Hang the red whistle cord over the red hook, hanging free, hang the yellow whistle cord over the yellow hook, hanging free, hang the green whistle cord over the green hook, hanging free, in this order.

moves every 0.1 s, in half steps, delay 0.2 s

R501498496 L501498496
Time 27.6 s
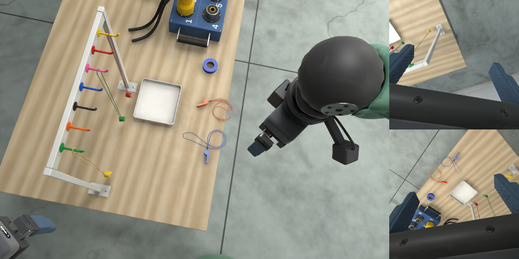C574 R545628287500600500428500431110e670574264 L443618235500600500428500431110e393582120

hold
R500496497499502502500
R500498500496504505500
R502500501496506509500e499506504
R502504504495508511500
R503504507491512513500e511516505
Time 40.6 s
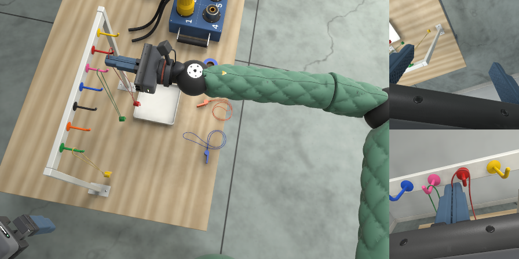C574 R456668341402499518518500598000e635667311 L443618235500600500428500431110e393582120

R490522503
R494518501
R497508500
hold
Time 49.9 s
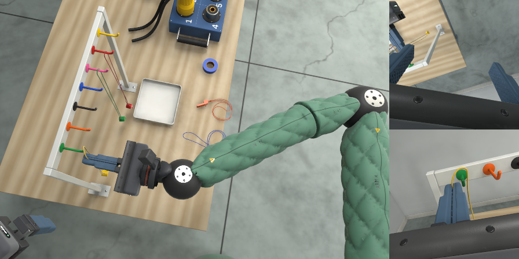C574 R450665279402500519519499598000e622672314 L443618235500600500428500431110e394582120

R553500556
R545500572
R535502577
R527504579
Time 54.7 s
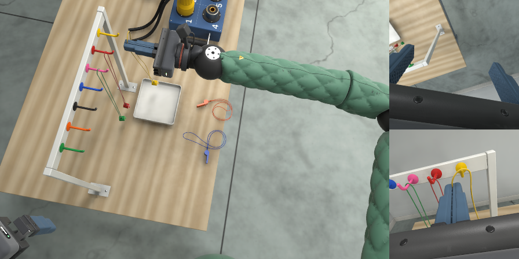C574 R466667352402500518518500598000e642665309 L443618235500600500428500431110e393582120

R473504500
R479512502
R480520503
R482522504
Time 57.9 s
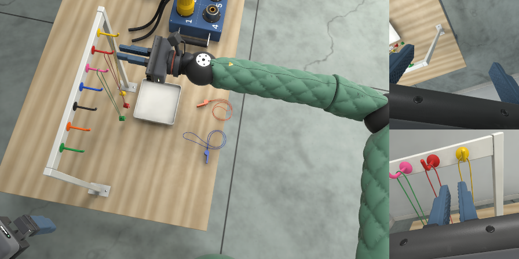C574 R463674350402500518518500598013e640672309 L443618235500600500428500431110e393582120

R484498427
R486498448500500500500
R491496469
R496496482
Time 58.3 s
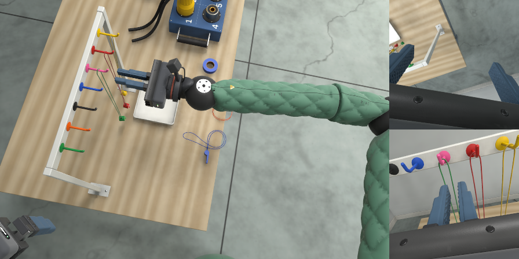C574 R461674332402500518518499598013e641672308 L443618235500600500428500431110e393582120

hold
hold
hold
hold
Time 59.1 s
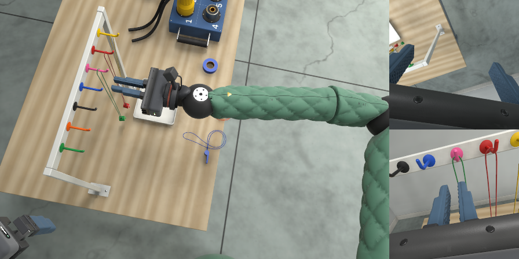C574 R460674328402500518518500598013e641673308 L443618235500600500428500431110e393582120

hold
hold
hold
hold
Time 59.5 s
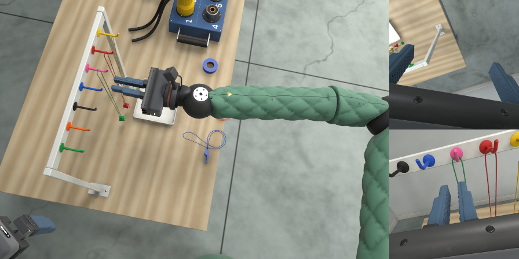C574 R460674328402500518518500598013e641673308 L443618235500600500428500431110e393582120

R488500499
R476502502
R466502503
R463498503
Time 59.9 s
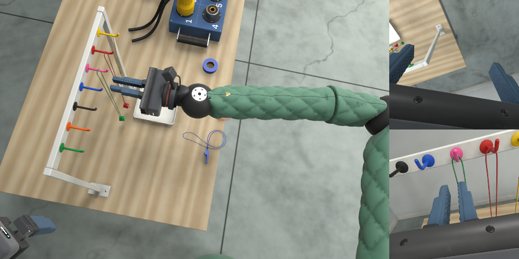C574 R458675329402500518518500598013e640673308 L443618235500600500428500431110e393582120

R466496503
R473494500
R481496499
R491496499
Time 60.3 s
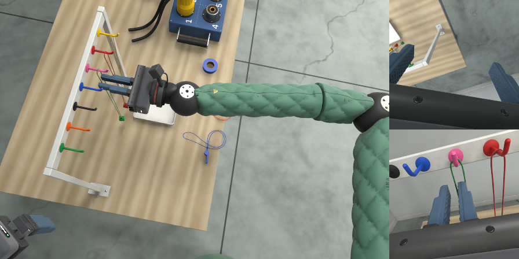C574 R452675330402500518518500598013e633674311 L443618235500600500428500431110e393582120

R497496498
hold
hold
R500496497500500500497
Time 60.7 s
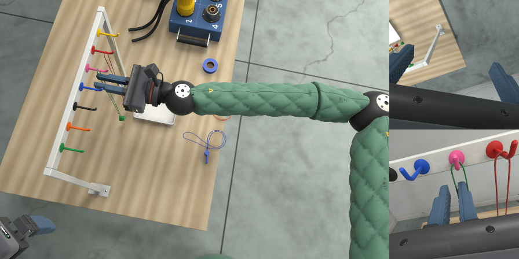C574 R449675330402500518518500598013e630674311 L443618235500600500428500431110e393582120

hold
hold
R501496496500500500497
hold
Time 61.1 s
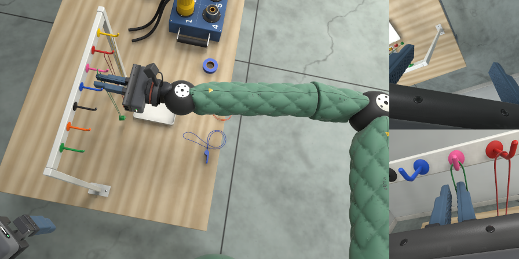C574 R449675331402500518518500598010e630674312 L443618235500600500428500431110e393582120

R501496496500500500497
hold
hold
hold
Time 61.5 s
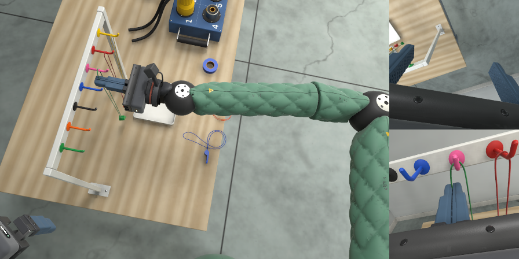C574 R449675330402500518518500598000e630674311 L443618235500600500428500431110e393582120

R502486497
R505476494
R511466491
R517462490
R519460491
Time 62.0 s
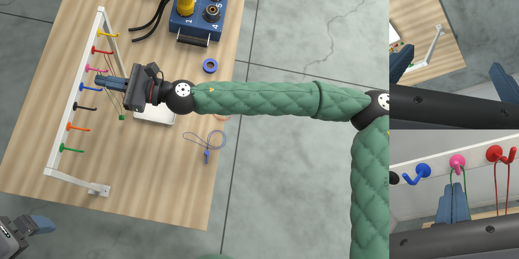C574 R449673330402500518518500598000e630672312 L443618235500600500428500431110e393582120

R514466491
R517476493
R525490493
R534498490
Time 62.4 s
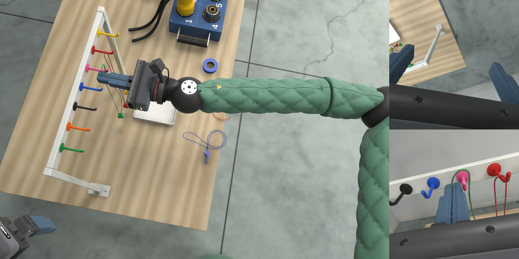C574 R453666329402500518518500598000e634666311 L443618235500600500428500431110e393582120

R542496486
R548496475502500501500
R548498458
R534502436e525518489
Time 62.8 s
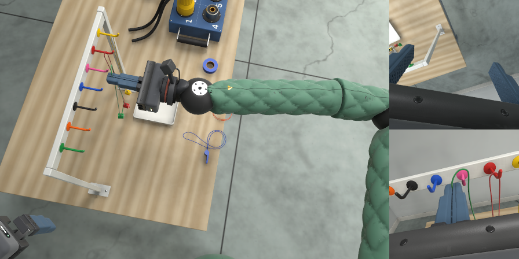C574 R459665328402500518518500598000e641665309 L443618235500600500428500431110e393582120

R518502417e506520495
R502506405e492522501
R492504405
R483504404
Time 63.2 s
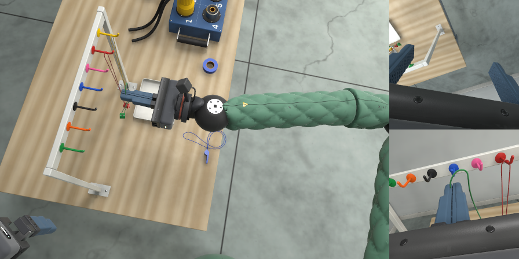C574 R468666315402500518518500598000e648667306 L444617235500600500428500431110e393582120

R478506408
R472504408
R468502411
R467500422
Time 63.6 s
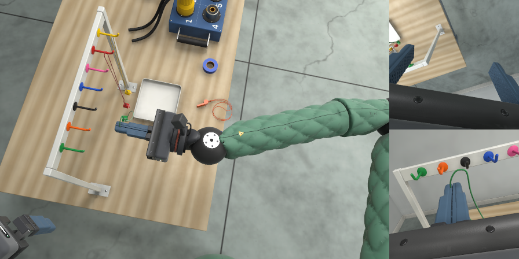C574 R465667296402500519519500598000e643670308 L443618235500600500428500431110e393582120

R468500438
R474498457
R483498476
R492498487
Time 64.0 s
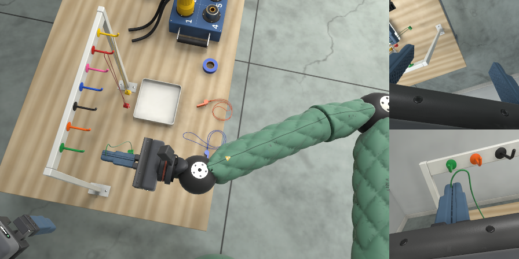C574 R458668280402500518518500598000e631675311 L443618235500600500428500431110e393582120

hold
hold
hold
hold
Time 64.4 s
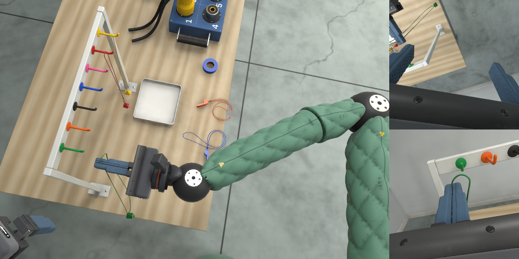C574 R456669277402499518518500598000e627676312 L443618235500600500428500431110e393582120

hold
hold
hold
hold
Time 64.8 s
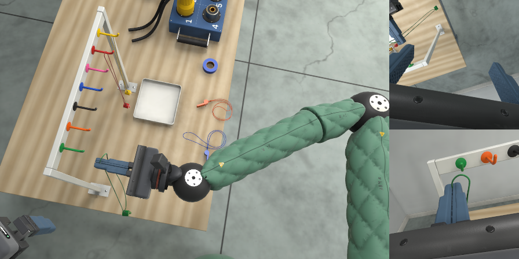C574 R455669277402500518518500598000e627676312 L443618235500600500428500431110e393582120

hold
hold
hold
hold
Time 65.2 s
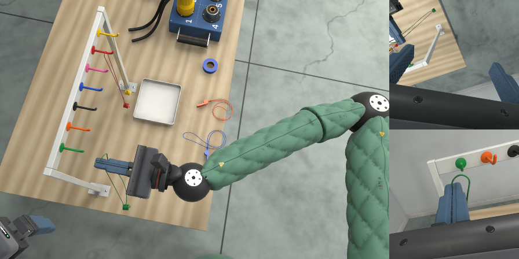C574 R456669277402499518518500598000e627676312 L443618235500600500428500431110e393582120

hold
hold
hold
hold
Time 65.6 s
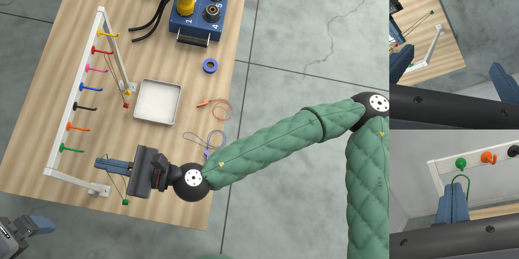C574 R455669277402500518518500598000e627676312 L443618235500600500428500431110e393582120

hold
hold
hold
hold
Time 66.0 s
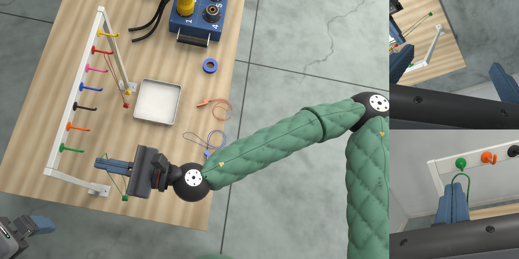C574 R456669277402500518518500598000e627676312 L443618235500600500428500431110e393582120

hold
hold
hold
hold
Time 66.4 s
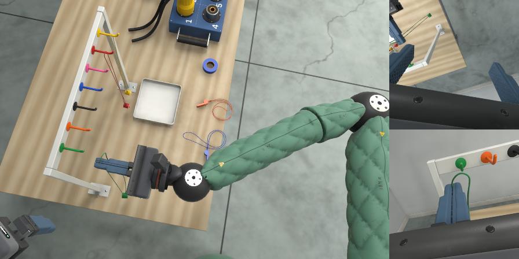C574 R456669277402500518518500598000e627676312 L443618235500600500428500431110e393582120

hold
hold
hold
hold
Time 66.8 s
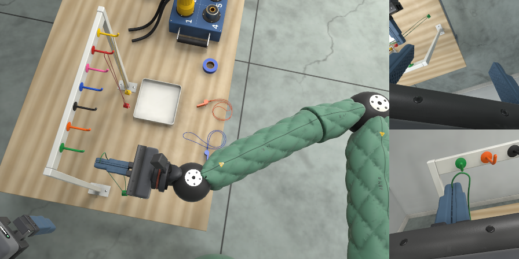C574 R456669277402500518518500598000e627676312 L443618235500600500428500431110e393582120

hold
hold
hold
hold
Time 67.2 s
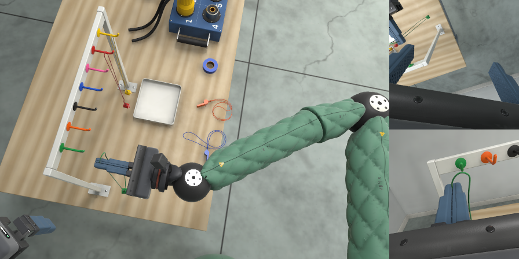C574 R456669277402500518518500598000e627676312 L443618235500600500428500431110e393582120

hold
hold
hold
R488490499
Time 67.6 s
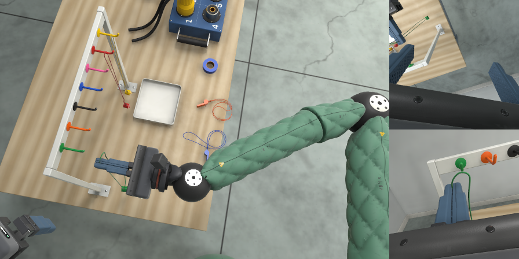C574 R456669277402500518518500598000e627676312 L443618235500600500428500431110e393582120

R475484504498500499500
R465486504
R460492504
R460494504
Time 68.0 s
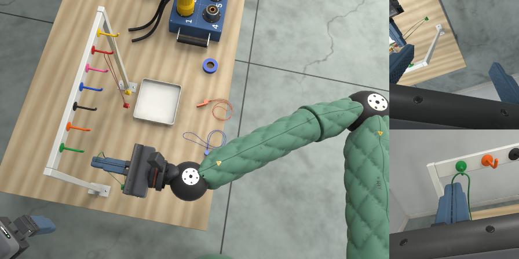C574 R454668278402499518518500598000e624675313 L443618235500600500428500431110e393582120

R464498501
R472506502
R478514499
R484520501
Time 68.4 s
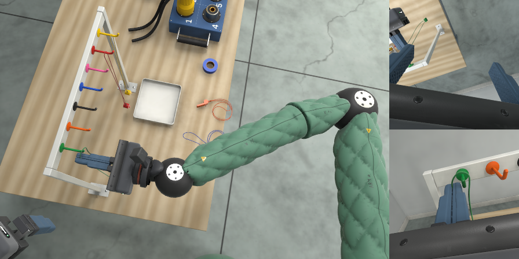C574 R445667280402500518518501598000e616675314 L443618235500600500428500431110e393582120

R489524505
R493522503
R496520502
hold
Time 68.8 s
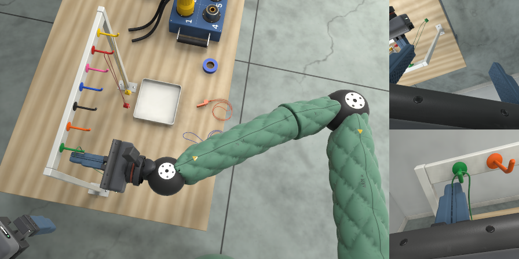C574 R441671281402500518518500598000e613679314 L443618235500600500428500431110e393582120

R500500497
hold
hold
hold
